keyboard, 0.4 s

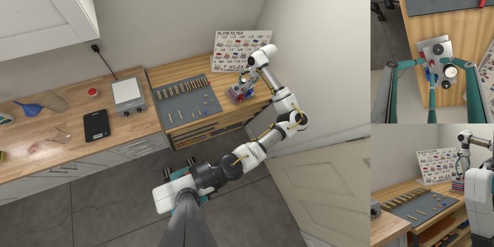R 418 841 602, -1 100 1, 29 -1 96, 46, tips 0 -29 200, 26 15 199, -26 15 199. Base. Camera 979, -1 93 36, 100 1 0

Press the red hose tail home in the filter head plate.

> x3 thumb 0 3 0 index -2 -2 0 middle 2 -1 0
